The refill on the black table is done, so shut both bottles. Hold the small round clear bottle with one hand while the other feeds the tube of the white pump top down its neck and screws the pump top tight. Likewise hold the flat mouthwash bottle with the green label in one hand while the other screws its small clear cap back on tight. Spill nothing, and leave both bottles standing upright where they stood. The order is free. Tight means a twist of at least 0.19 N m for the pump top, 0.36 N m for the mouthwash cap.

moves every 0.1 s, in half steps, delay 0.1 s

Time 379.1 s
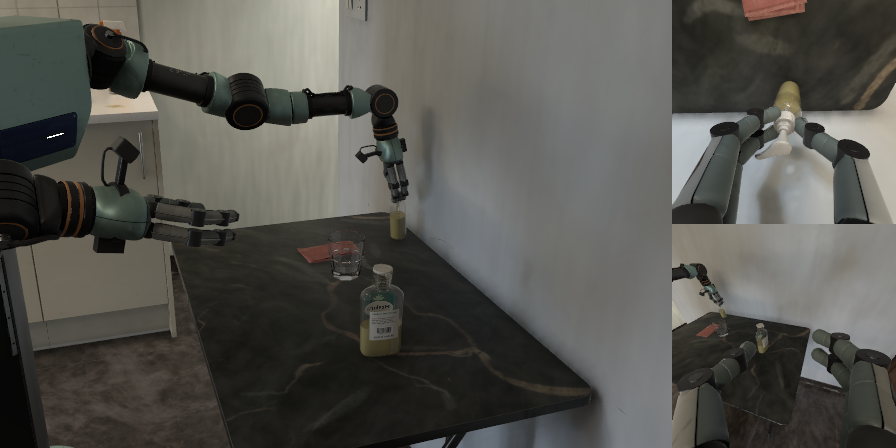C522 R463579450578527557560495420063t500460645i512539647m488539647e359610443 L539643659520598502477502597012t500518644i512489647m488489646e451580634

L496496499
hold
hold
hold
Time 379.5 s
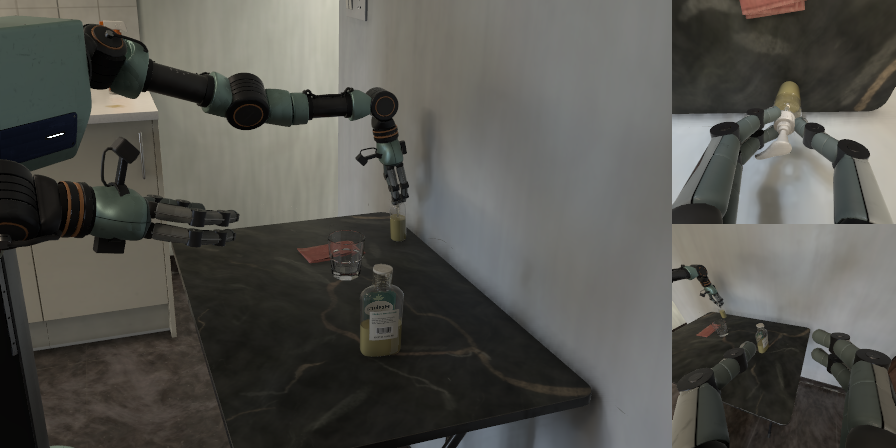C522 R463579450578527557560495420063t500460645i512539647m488539647e359610443 L539644659521598503476502597012t500518644i512489647m488489646e451580634

R497498497
R495498496 L496494494
R495498496
hold
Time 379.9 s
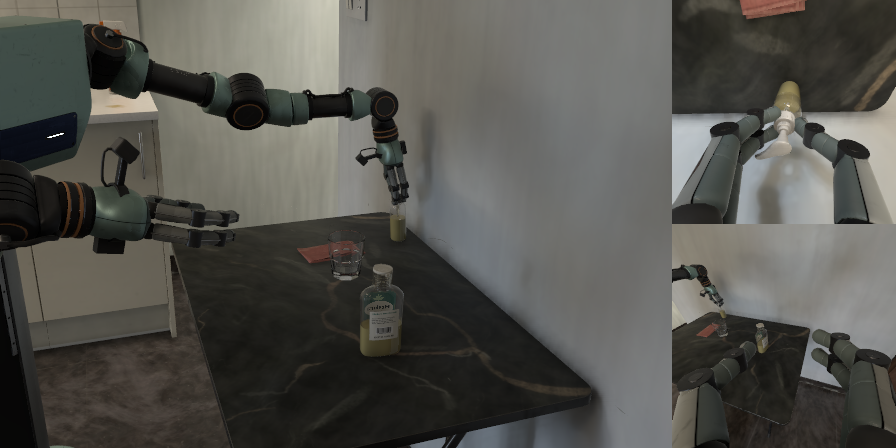C522 R463579450578527557560495420063t500460645i512539647m488539647e359610443 L539644659521598503476502597012t500518644i512489647m488489646e451581634

hold
hold
hold
hold
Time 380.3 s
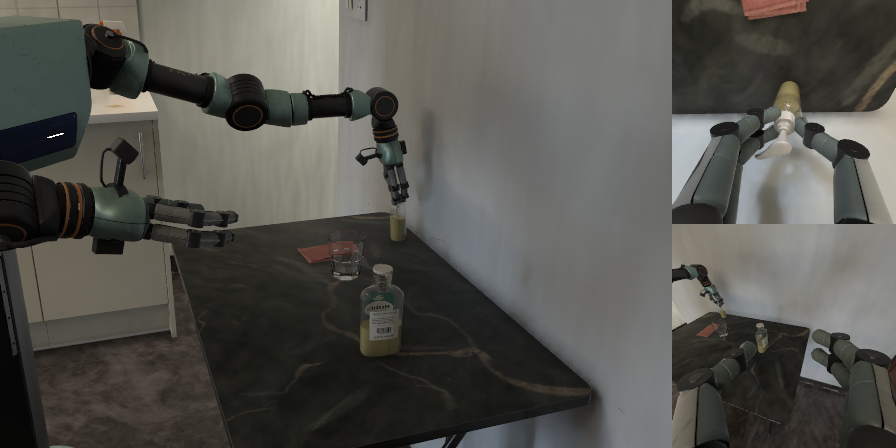C522 R463579449578527557560495420063t500460645i512539647m488539647e359610443 L539643658520598503477502597012t500518644i512489647m488489646e450581634

L491496501503498499500
L489498502
R496498499 L489502502
L494504500
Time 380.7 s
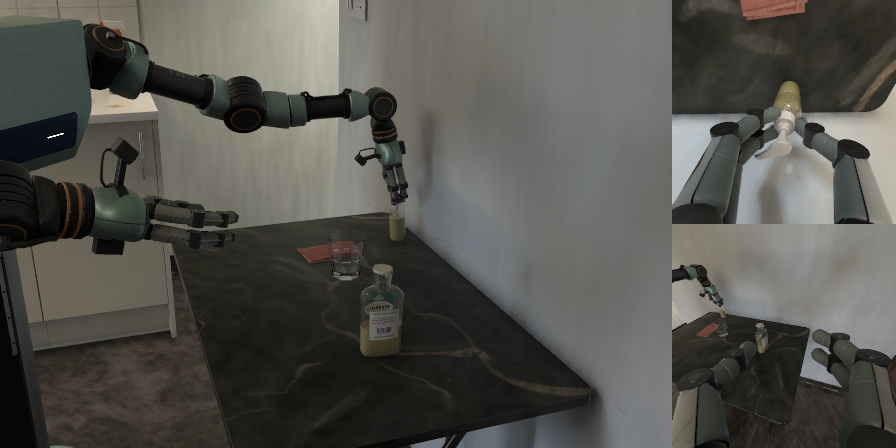C522 R463579449578527557560495420063t500460645i512539647m488539647e359610443 L538644659521598504476501597012t500518644i512489647m488489646e449583635

L496506499
L496496499
L496496499
hold
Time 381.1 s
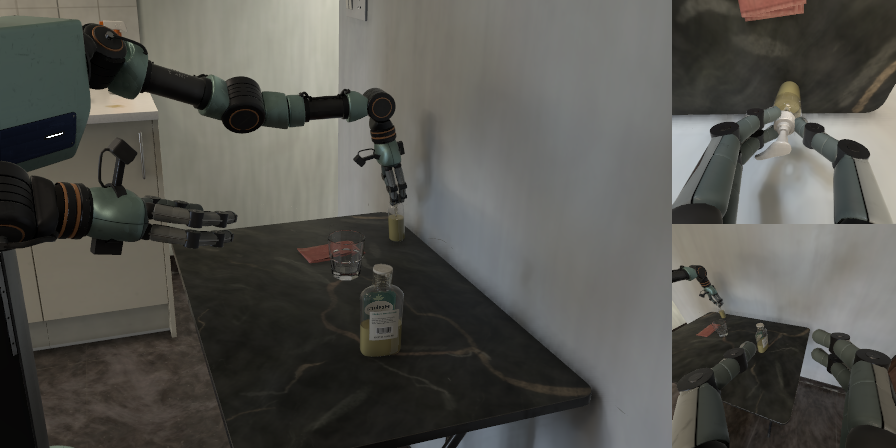C522 R463579449578527557560495420063t500460645i512539647m488539647e359610443 L538644659521598504476501597012t500518644i512489647m488489646e449583635

hold
hold
hold
hold
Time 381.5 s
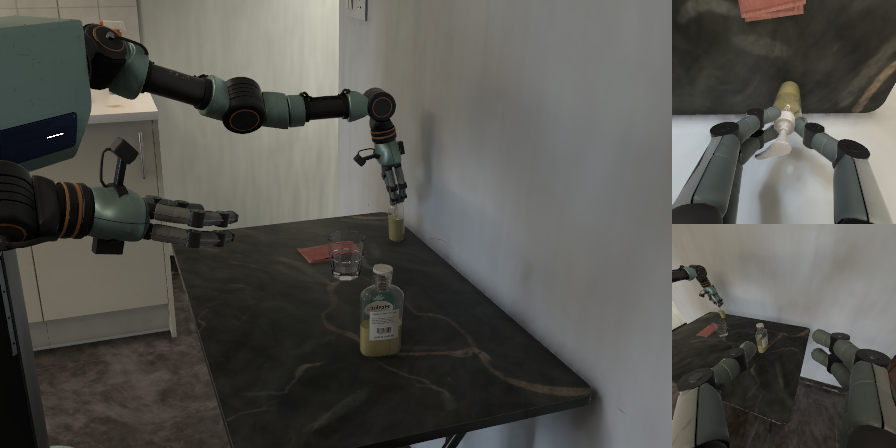C522 R463579449578527557560495420063t500460645i512539647m488539647e359610443 L538644659521598504476501597012t500518644i512489647m488489646e449583635

hold
hold
Lt500475488i500523488
hold
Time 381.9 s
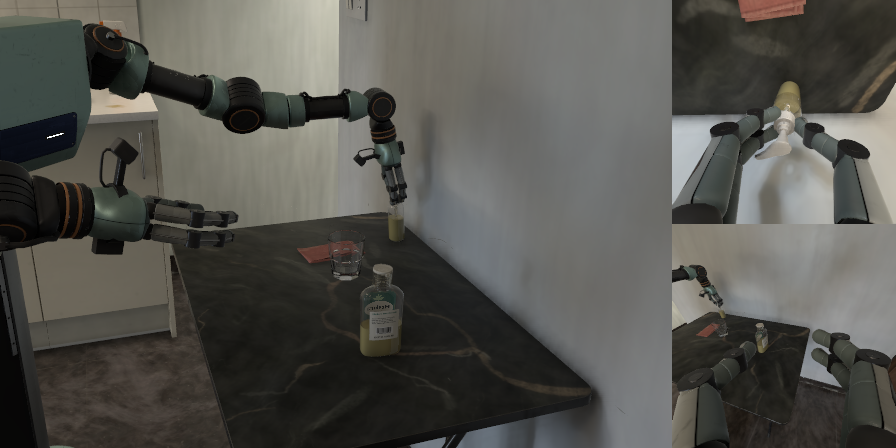C522 R463579449578527557560495420063t500460645i512539647m488539647e359610443 L538644659521598504476501597012t500518644i512489647m488489646e449583635

hold
L499498502
L500498504
L502498505
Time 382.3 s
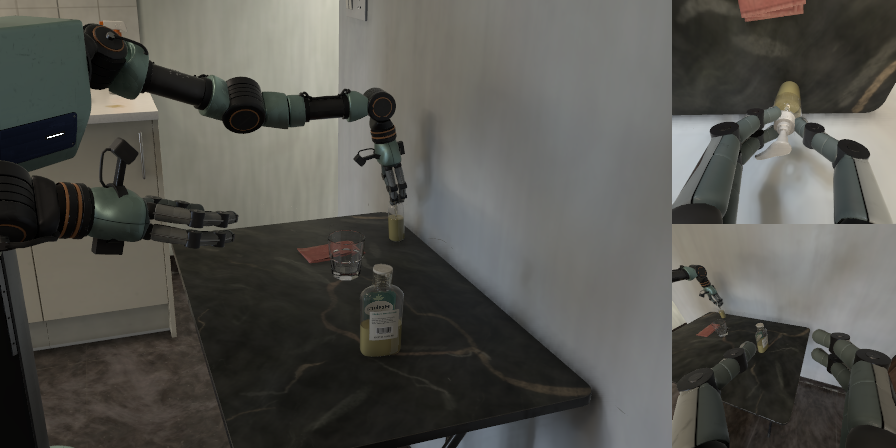C522 R463579449578527557560495420063t500460645i512539647m488539647e359610443 L538644659521598504476501597012t500518644i512489647m488489646e449583635

L503498508
L503500510
L502500507
hold
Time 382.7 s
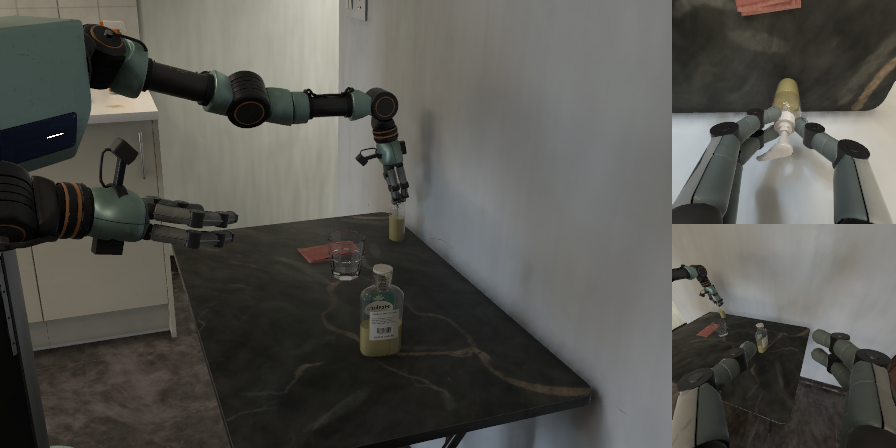C522 R463579449578527557560495420063t500460645i512539647m488539647e359610443 L539644661521598504476501597012t500518644i512489647m488489646e452579633

L497498501
hold
hold
hold
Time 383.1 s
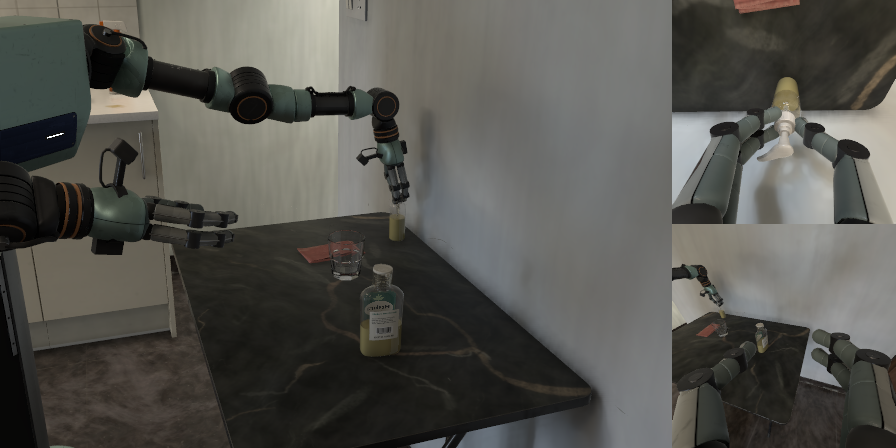C522 R463579449578527557560495420063t500460645i512539647m488539647e359610443 L540644661521598504476501597012t500518645i512489646m488489646e453577632

hold
Lt500477489i500518491m500516492
Lt500493497i500501498m500500498
Lt500514501i500479501m500482501
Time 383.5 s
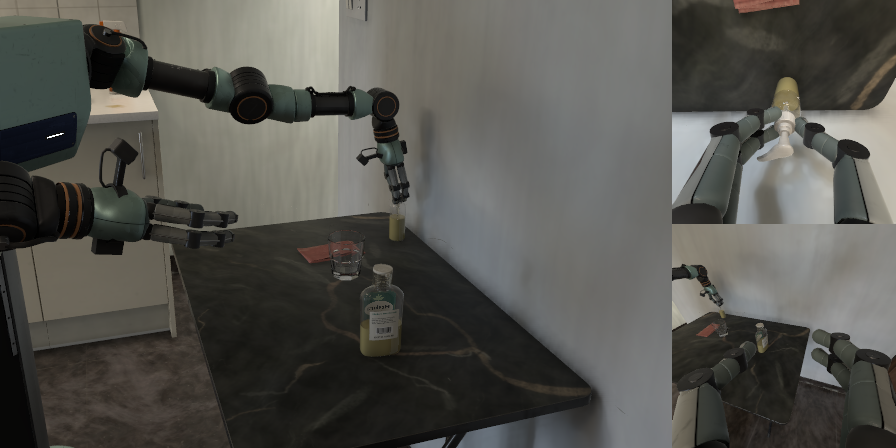C522 R463579449578527557560495420063t500460645i512539647m488539647e359610443 L540644661521598504476501597012t500518645i512489646m488489646e453577632

Lt500524501i500472500m500476501
Lt500526501i500472500m500475501
Lt500514500i500484499m500482500
Lt500504500i500494500m500491500
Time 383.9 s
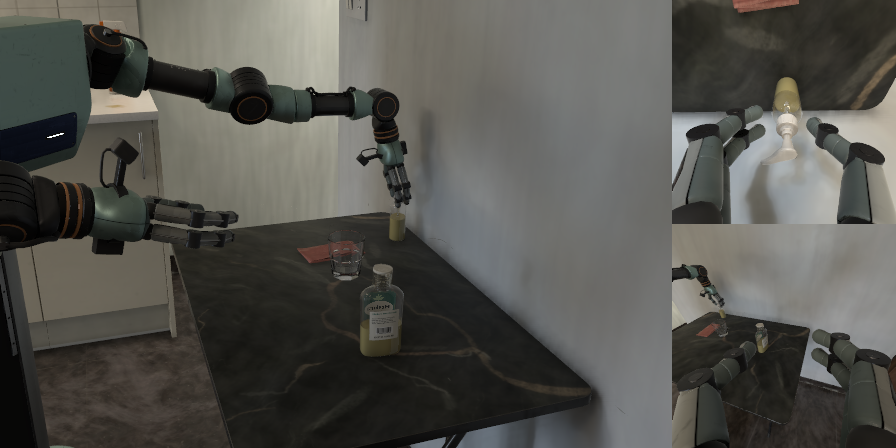C522 R463579449578527557560495420063t500460645i512539647m488539647e359610443 L540644661521598504476501597055t500538646i512465647m488468647e453577632

Li500499500
L494484500
L488460498
L482434497
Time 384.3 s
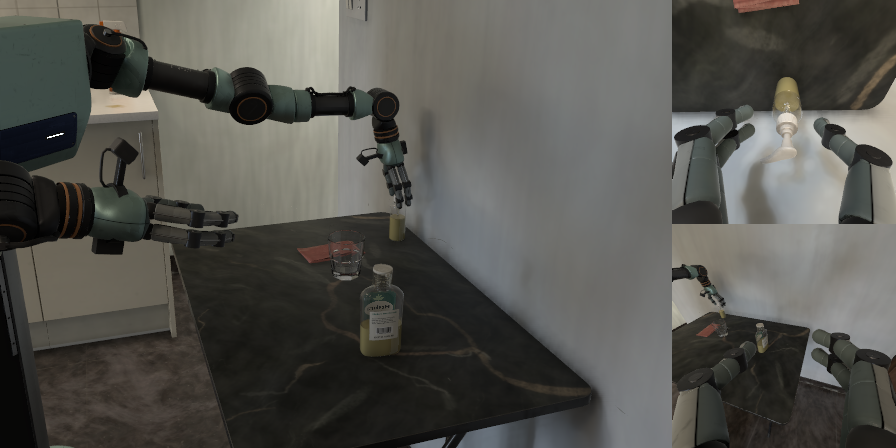C522 R463579449578527557560495420063t500460645i512539647m488539647e359610443 L540644661521598504476501597066t500542646i512459647m488459647e452578633

L478416496
L478416496
L481430495
L487454495
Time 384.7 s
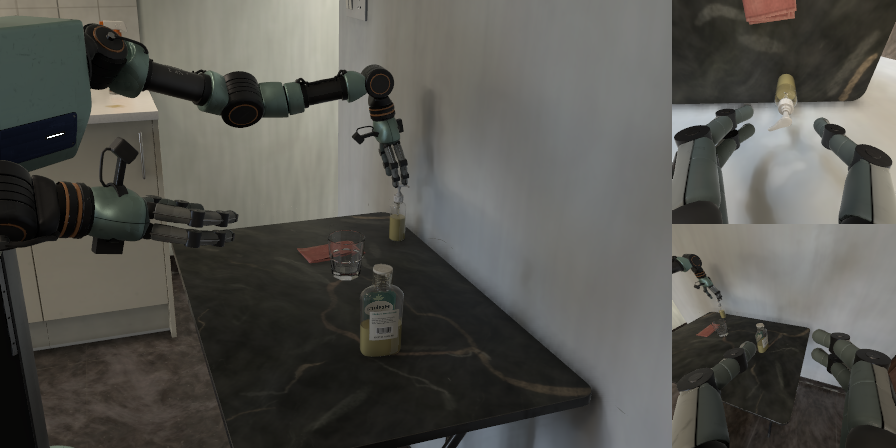C522 R463579449578527557560495420063t500460645i512539647m488539647e359610443 L536629661521598505476501597066t500542646i512459647m488459647e447580641

L492476499
hold
hold
L498496499
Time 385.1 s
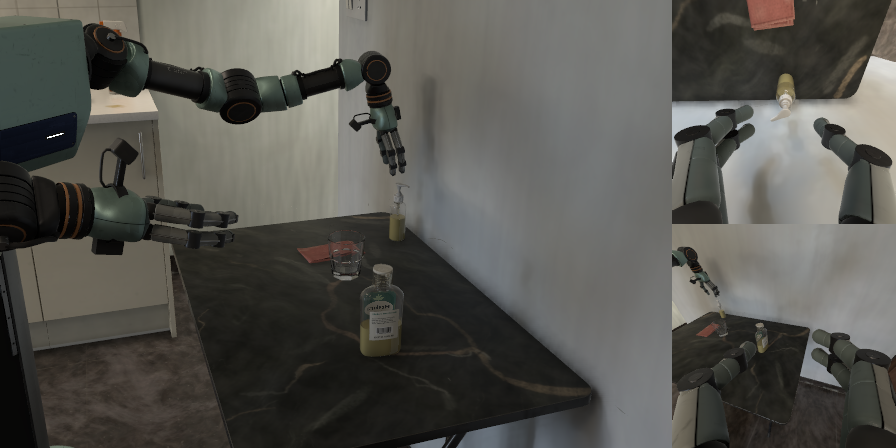C522 R463579449578527557560495420063t500460645i512539647m488539647e359610443 L535623660521598504476501597066t500542646i512459647m488459647e445580643

hold
hold
L496498499
hold
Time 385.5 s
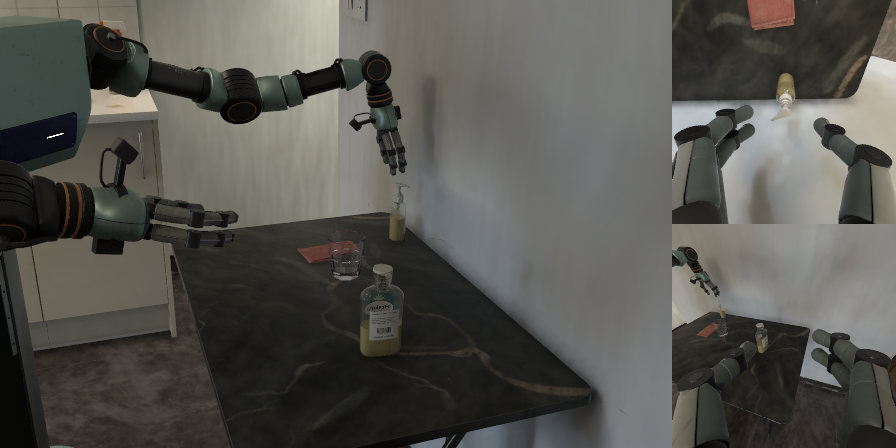C522 R463579449578527557560495420063t500460645i512539647m488539647e359610443 L535623661521598504476501597066t500542646i512459647m488459647e446579643

hold
hold
hold
hold
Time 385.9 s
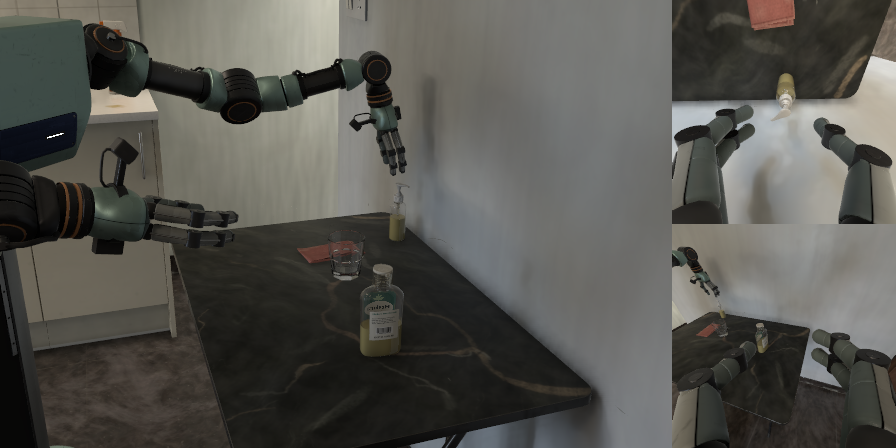C522 R463579449578527557560495420063t500460645i512539647m488539647e359610443 L535623660521598504476501597066t500542646i512459647m488459647e446579643

hold
hold
hold
hold
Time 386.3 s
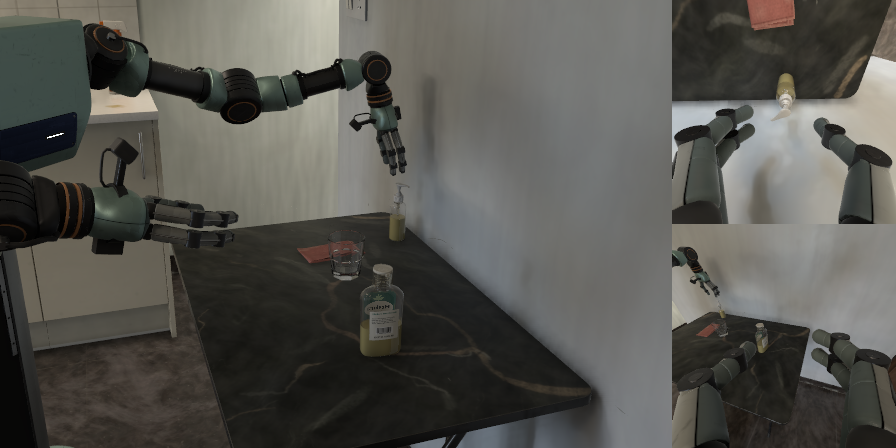C522 R463579449578527557560495420063t500460645i512539647m488539647e359610443 L535623660521598504476501597066t500542646i512459647m488459647e446579643

hold
hold
hold
hold
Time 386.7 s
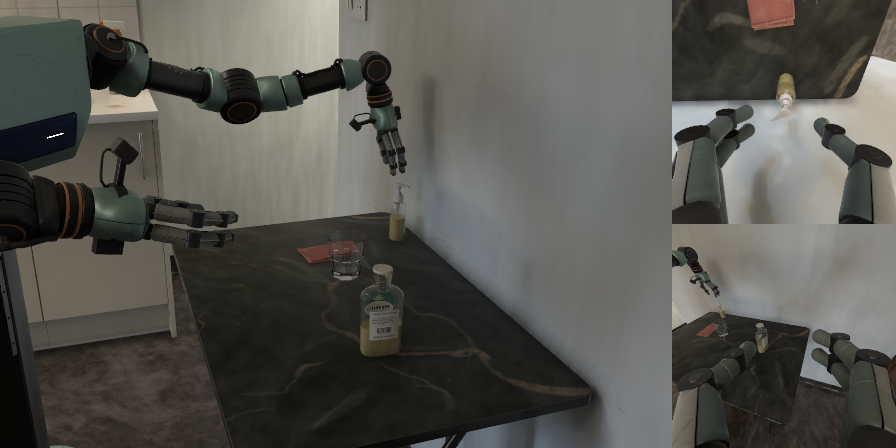C522 R463579449578527557560495420063t500460645i512539647m488539647e359610443 L535623660521598504476501597066t500542646i512459647m488459647e446579643

hold
hold
